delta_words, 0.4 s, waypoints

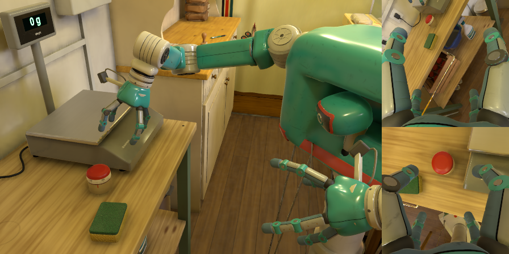R -175 416 715, -39 91 -17, 69 41 59, 99, tips 0 -56 123, 56 0 123, 0 56 123, -57 0 123. L 166 379 407, -67 47 57, 65 0 76, 126, tips 0 73 123, 73 0 123, 0 -73 123, -73 0 123. Camera 1473, 0 50 87, 100 0 0

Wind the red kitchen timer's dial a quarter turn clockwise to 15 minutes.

done
